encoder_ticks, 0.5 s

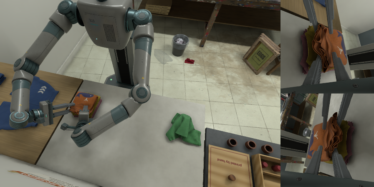R joints 70 22 -70 62 -58 106 -32, 578 -78 76, -67 47 -57, 65 0 -76, 28. L joints 69 15 -69 60 -61 104 -29, 573 6 70, -68 -47 -57, -64 1 77, 28. Torso joints 646. Base. Camera 851 440 875, -50 -15 -85, -26 97 -2
2842,2303,1252,2755,1387,3254,1688,28,2831,2218,1269,2725,1357,3231,1722,28,646,0,0,2048

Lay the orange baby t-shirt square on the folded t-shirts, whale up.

2873,2282,1208,2675,1407,3268,1634,28,2848,2194,1265,2645,1350,3260,1678,28,647,0,0,2048
